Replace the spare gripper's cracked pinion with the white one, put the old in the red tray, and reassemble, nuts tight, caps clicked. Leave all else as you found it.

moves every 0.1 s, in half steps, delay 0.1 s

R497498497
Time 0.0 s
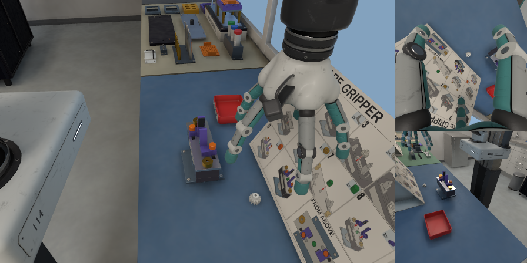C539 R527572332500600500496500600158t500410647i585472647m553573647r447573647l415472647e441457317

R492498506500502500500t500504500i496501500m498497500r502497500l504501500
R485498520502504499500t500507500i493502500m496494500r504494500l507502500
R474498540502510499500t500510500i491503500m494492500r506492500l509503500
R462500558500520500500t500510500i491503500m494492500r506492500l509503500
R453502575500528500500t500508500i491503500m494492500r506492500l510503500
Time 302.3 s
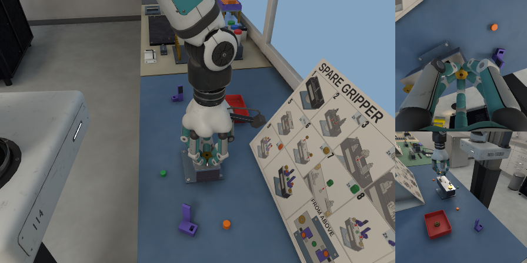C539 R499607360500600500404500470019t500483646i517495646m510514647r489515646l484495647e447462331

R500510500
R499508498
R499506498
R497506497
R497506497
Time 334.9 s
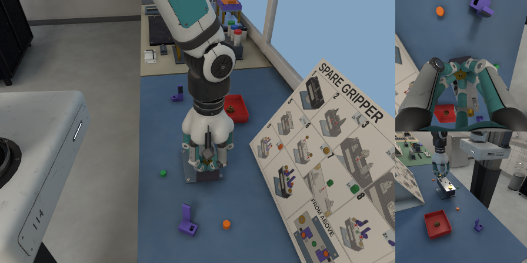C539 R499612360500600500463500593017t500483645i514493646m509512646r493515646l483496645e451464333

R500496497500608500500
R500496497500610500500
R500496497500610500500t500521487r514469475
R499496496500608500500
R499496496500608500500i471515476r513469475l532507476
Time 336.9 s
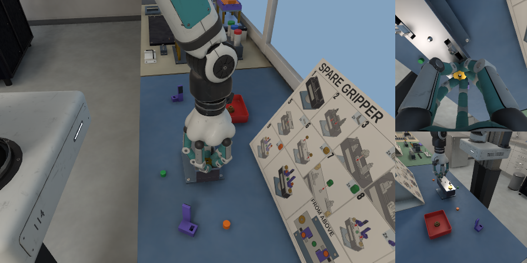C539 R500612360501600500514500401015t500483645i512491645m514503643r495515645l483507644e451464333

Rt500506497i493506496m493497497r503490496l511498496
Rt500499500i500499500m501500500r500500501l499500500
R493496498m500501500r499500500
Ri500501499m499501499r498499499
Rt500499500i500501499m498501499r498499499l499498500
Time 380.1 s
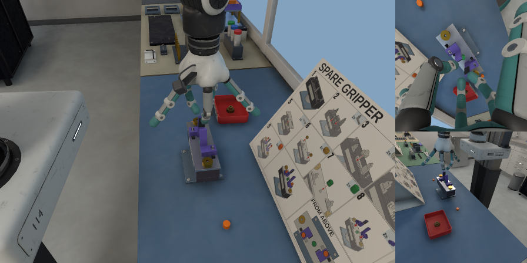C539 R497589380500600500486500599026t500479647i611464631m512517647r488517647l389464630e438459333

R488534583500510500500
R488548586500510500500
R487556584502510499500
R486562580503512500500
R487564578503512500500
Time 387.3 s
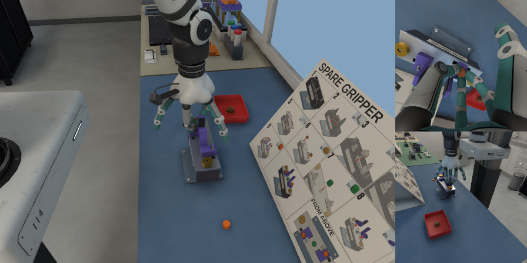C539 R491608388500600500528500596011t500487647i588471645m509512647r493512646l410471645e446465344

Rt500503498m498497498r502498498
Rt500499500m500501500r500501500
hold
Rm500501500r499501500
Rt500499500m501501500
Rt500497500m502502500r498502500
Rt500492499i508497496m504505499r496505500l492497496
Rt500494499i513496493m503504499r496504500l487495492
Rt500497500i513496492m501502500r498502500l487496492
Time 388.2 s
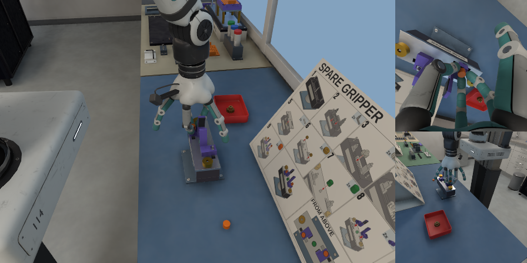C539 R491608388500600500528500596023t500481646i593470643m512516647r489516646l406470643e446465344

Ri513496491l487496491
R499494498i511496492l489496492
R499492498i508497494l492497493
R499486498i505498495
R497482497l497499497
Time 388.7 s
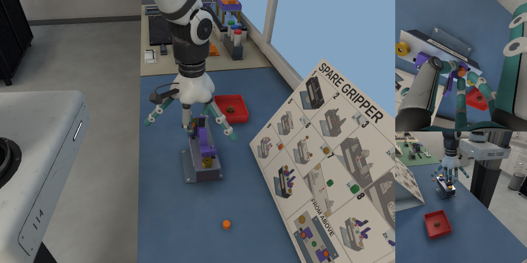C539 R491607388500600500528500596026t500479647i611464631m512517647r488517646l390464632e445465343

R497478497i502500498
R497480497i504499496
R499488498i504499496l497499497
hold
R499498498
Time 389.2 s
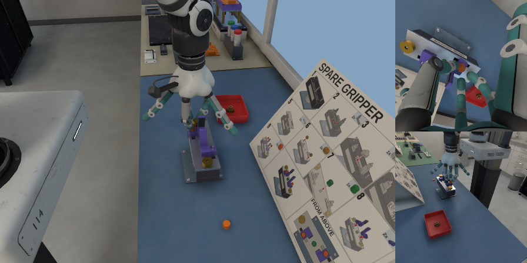C539 R491603388500600500528500596026t500479647i609464632m512517647r488517646l389464631e444463341

hold
Rt500502500m499498500r500499500l498500498
Rt500505500m497496500r502496500
Rt500505500m497495500
Rt500505500m496495500r503496500l498499498
Rt500505500m496495499r503496500
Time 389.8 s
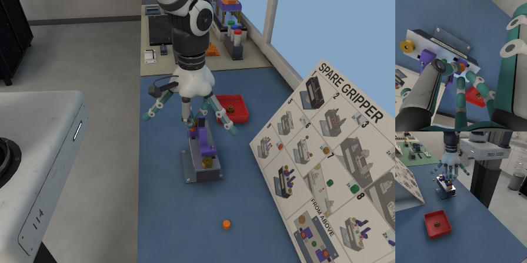C539 R491603388500600500528500596016t500485647i609464632m509513647r490513647l390465632e443463341

Rt500505500m496495499r503496500
Rt500505500m497495500r503496500
Rt500505500m497496500r503496500
Rt500505500m496495502r504496500
Rt500505500m495495502r505495501
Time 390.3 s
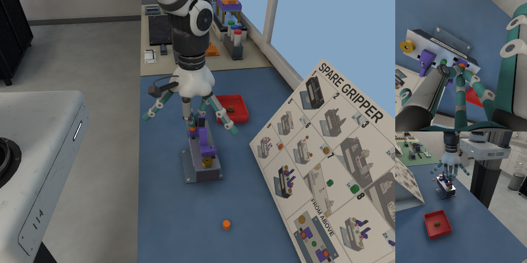C539 R491603388500600500528500596003t500492647i609464632m506507649r493509648l389464631e443463341

Rr506494501
R499502498t500505497i503499497m494493496r505495496
R499508498t500507496i501500499m492492495r506494493l501500500
R499512498t500505497i500500499m494496497r504497495l502500501
R499514498i499500500m494496497r505497496l502501501
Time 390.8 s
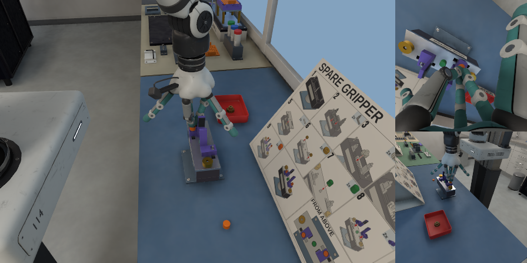C539 R491605388500600500528500596000t500494647i608465634m505503650r493506648l392465633e444464342

R497516497m495497497l500501500
R497520497t500507496m493495496r506495496l498500498
R497526497t500512493i502500499m491492494r508493494l499499499
R497530497t500514492i500501500m490490493r510491493l501500500
R499532496i498501502m489490493l502500501
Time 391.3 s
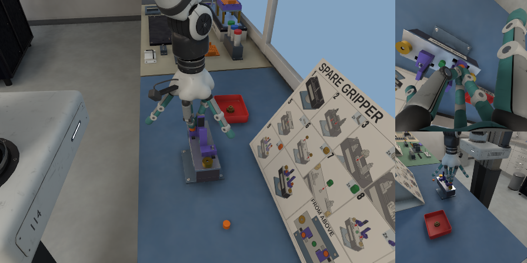C539 R491605388501600500528499596000t500493647i605466636m505502649r493505648l397467638e445464343

Ri496501503l502501501
Ri495501504
Ri497501502l498499499
R498530494l496498497
R498518494t500507495i504499497m493495496r506497495l493498495
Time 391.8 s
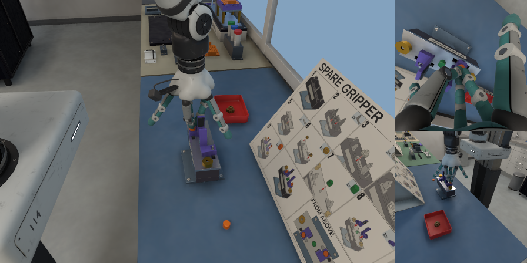C539 R491605388501600500528499596000t500493647i598468642m505503650r493505648l401468641e445464343

R499502496t500495498i511496491m501506498r499505498l491497493
R499484496t500486500i511496492m506513498r495511499l490497492
R498466494t500486500i514495488m506513496r495511500l491497492
R498444494502502499500i510497491m506512499
R498434491t500497500i505499495m504506500l497499497
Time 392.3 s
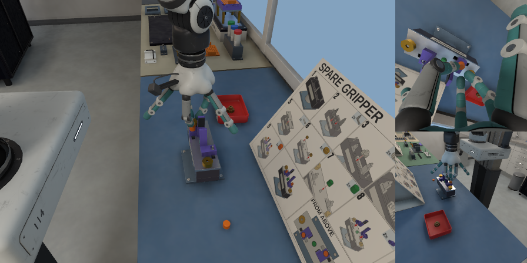C539 R491599388500600500528500596022t500480646i611464631m510514646r489515646l390464632e441462339

R503426482500506500500i502500498l496499496
R508426470498508501500
R516444453500508500500
R520470436500508500500
R526500421500510500500
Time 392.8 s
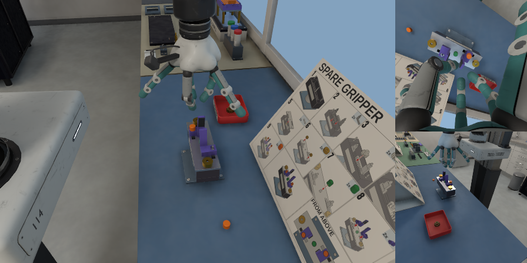C539 R494584378500600501534499594026t500479647i613464629m512517647r488517647l389464631e433457328

R528522412498512501500
R529542410498514501500
R529554413500514500500
R526562416499514498500
R526564419499514498500
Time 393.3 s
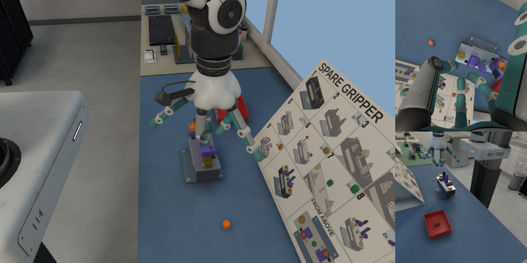C539 R502595356500600501545500589026t500479647i613464629m512517647r488517647l389464631e440458325

R524570423499512498500
R524572425499512498500
R522572432499510498500
R518570441500508500500
R513562456500506500500
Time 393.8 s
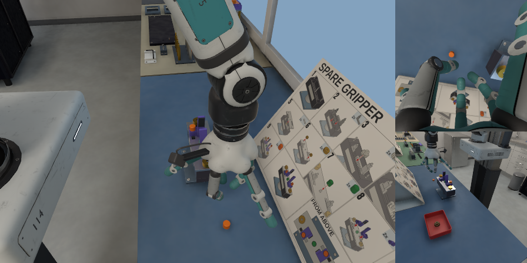C539 R509614337499600501554500584026t500479647i613464629m512517647r488517647l389464631e457465323

R508550470499504498500
R503540485
R499530493
R499516498
hold
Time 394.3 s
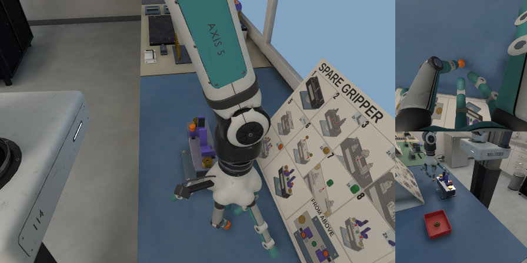C539 R510625333500600500556500583026t500479647i613464629m512517647r488517647l389464631e466471324

hold
hold
R496514498
R496528498
R496532498
R496526498
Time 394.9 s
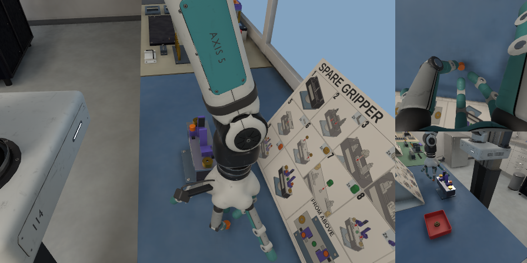C539 R510629333500600500556500583026t500479647i613464629m512517647r488517647l389464631e469473325

R499518498
R499512498
hold
hold
hold
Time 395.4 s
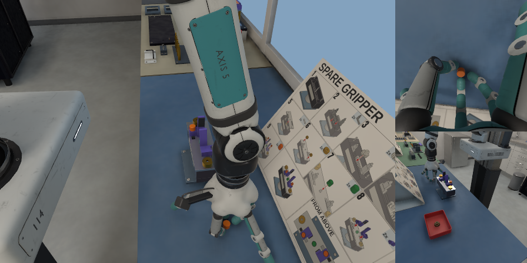C539 R510633333500600500556500583026t500479647i613464629m512517647r488517647l389464631e472476325

Rt500502500m499498500r501499500l498499498
Rt500505500m497496500r503496500
Rt500505500m497496500
Rt500505500m497496500r503496500
Rt500505500m497496500r503496500
Rt500505500m497496500r503496500
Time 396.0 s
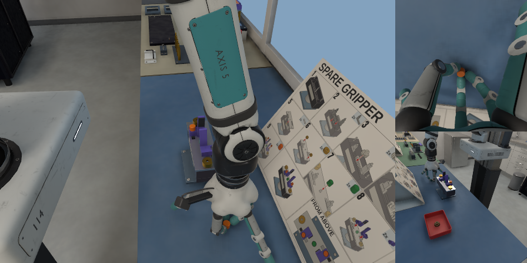C539 R510632333500600500556500583014t500485647i613464629m509512647r491512647l388464630e472475325

Rt500502499m499499499r501499499
Rt500506496i498500502m496495496r503495496l500501500
Rt500511493i494501505m494492494r506492494l503501503
Rt500513492m493490493r507490493l506502505
Ri494502505l507502505
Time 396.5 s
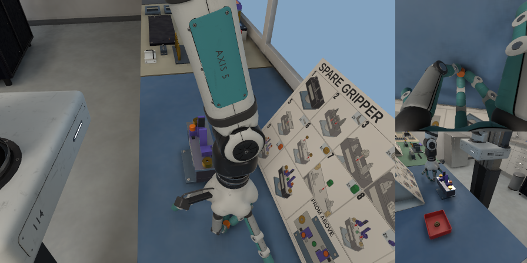C539 R510633333500600500556500583011t500487646i609464633m508511646r492511646l392465634e472476325

R499490498i494502505l506502505
R499480498i494502505l506502504
R497468505502502499500i494502504l506502504
R494458515500506500500i494502504
R491446533500510500500i494502504r508491494l505501503
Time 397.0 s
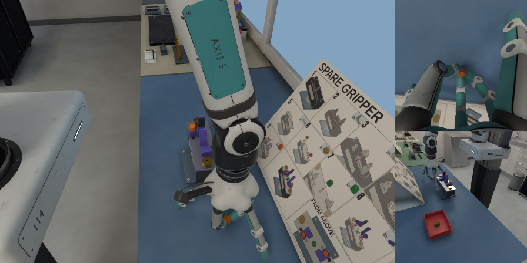C539 R509627335500600500557500582011t500487646i600467639m508511646r492511646l402468641e467472325

R490434553500512500500i493502504m493491494l505501503
R487428563500516500500
R487426568501520502500i496502502l503501502
R485428572501522502500i496502502l502501501
R485430572501522502500
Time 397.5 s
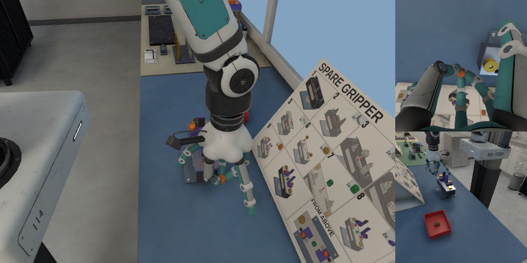C539 R506608352500600500570500572011t500487646i592470644m508511646r492511646l407470644e451463329

R485436572500518500500
R487444568502516499500
R488460557503512500500i498500501m492491493l501500500
R489478543501506502500
R495504525501504502500l502501501
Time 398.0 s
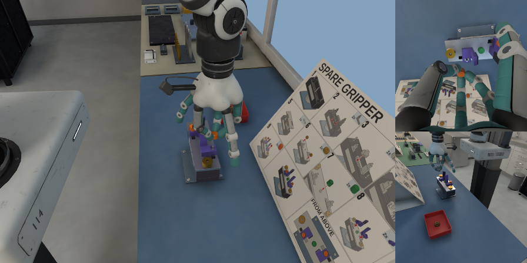C539 R503596369500600500578500562011t500487646i589471645m508511646r492511646l409470644e443460331

R498526510
R498534501
R499530498
R499518498
hold
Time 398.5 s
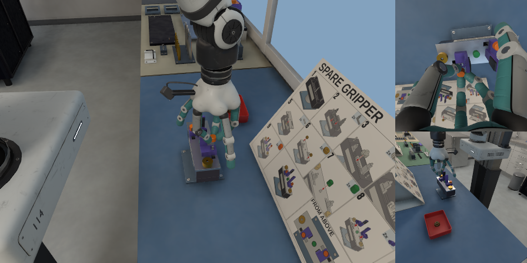C539 R503603371500600500579500561011t500487646i589471645m508511646r492511646l410471645e448463334

R497498497
hold
R497500497
R497508497
R497516497
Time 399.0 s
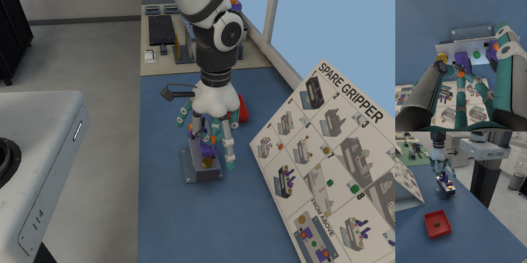C539 R503604371500600501579500561011t500487646i589471645m508511646r492511646l410471645e448463335

R499516496
R500512497
R499508498
R497506500
R497504497
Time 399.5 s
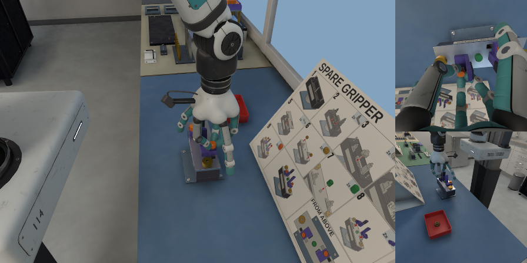C539 R503607371500600501579500561011t500487646i589471645m508511646r492511646l410471645e450464336

R497504497
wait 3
Rt500509495m495493495r506493495l501500500
Rt500503499m498498499r502497499
Rt500499500m500501500r500501500l499500500
Rl499500500
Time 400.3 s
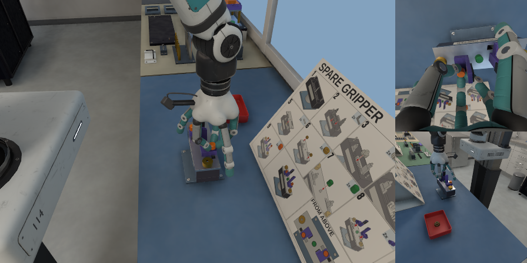C539 R503608371500600501579500561014t500485647i589471645m509512647r491512647l410471645e451464336

Rt500499499m500500499r500501499
Rm501501500r499501500
Rt500497500m502502500r498502500
Rt500494500i508498496m504505500r496505500l493498496
Ri513496492m503504500r497504500l487496492
Ri513496492l484495489
Ri513496491l488496491
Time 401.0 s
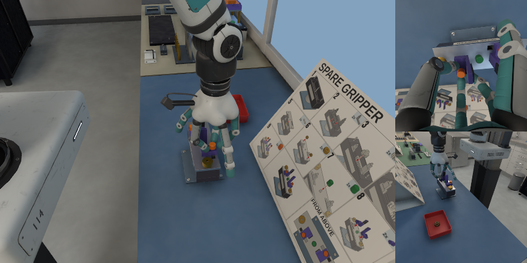C539 R503608370500600501579500561025t500480646i598468641m512517646r488517647l401468640e451465336

R499494498t500500501i510497492l490496492
R499490498i509497493
R499486498i506498495l495498496
R497482497
R497480497
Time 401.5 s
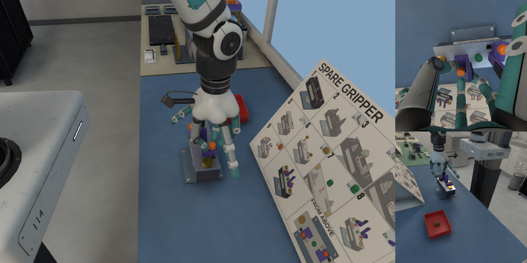C539 R503606371500600501579500561026t500479647i612464630m512517646r487517647l388463630e449464335

R499480498
R499488498
hold
hold
Rt500502500m499499500r501498500
Rt500506500m497496500r503496500
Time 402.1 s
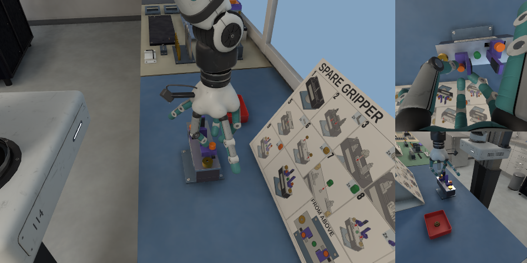C539 R503603371500600501579500561026t500479647i612464630m512517646r488517647l387463629e448463334

Rr503496500
Rt500506500m497496500r503495500
Rt500506500m497496500r503495500
Rt500506500m497496500r503495500
Rt500506500m497496500r504495500
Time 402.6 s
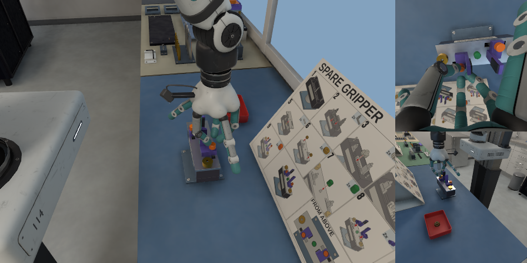C539 R503603371500600501579500561011t500488647i612464630m509512647r491511647l387463629e448463334

Rt500506499m497495499r504495499
Rt500505499m496495499r505494501
Rm496495500r505494501
Rm495495502
R497500497t500504498m496496499r505495497
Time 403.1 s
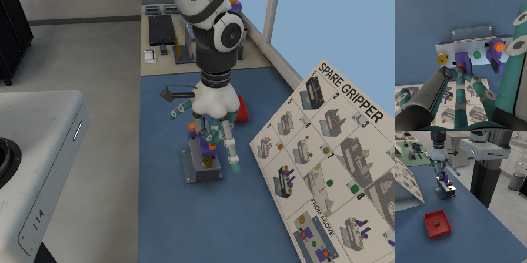C539 R503603371500600501579500561000t500494647i612464630m507507649r494506651l387463629e448463334

R499502498t500505497i496501504m496497495r506494496l503501503
R499504498i494502505r506495497l504501503
R499504498t500505498r506495497l504501504
R497508497l503501503
R497512497i496501503l505502504
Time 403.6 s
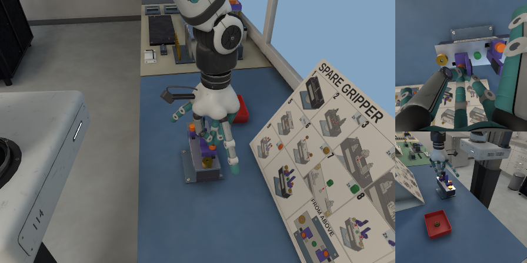C539 R503604371500600501579500561000t500495647i606465634m507507648r494505651l391464633e449463335

R497518497t500505497i496501503l503501502
R496522498t500508495m494495496r507493495l501500500
R496526498t500508496
R495532497498500501500
R495534497
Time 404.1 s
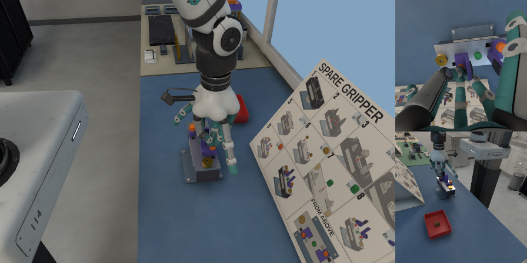C539 R503605371501600501579499561000t500494647i603466637m507506647r495505650l398466638e449464335

hold
hold
R496520498t500502498m498500498r504497498l495499496
R496508498t500478503i504499497m511518503r490516504l494498495
R496490498t500452502i509497493m524536502r474538500l495499496
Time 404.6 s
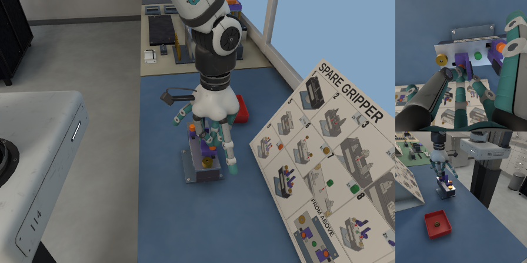C539 R503605371501600500579499561004t500490648i603466637m509509647r494505650l397466638e449464335

R495470497t500450499i510497492m525538500r469545497l489497491
R493444498t500467496m521530497r475536494
R489428499t500484497r487519495
R477418504l496499496
R466414510
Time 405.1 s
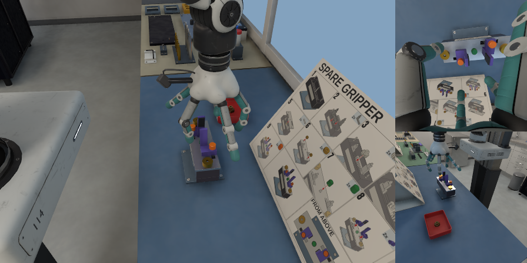C539 R501591371500600500579500561108t500438647i613463629m536550647r464550647l389464631e439458329

R453418516l498499498
R446428519l498499498
R447444518l497499497
R453458516l499499498
R462472511
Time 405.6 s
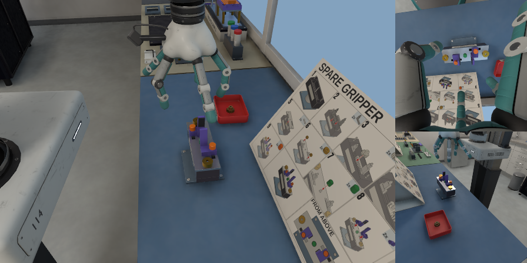C539 R488573376501600500579500561110t500437647i613463629m537551647r463551647l389464631e423454321

R472482507l497499497
R487492503l496499496
Rl496499496
hold
Rl498499498
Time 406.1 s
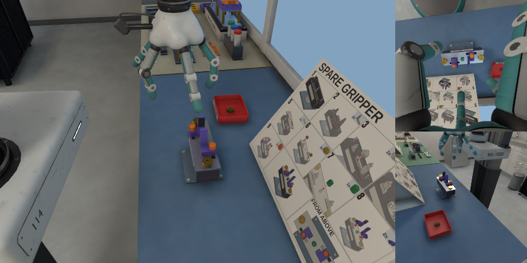C539 R484571378500600500579500561110t500437647i613463629m537551647r463551647l389464631e421454319

hold
Rl497499497
hold
hold
hold
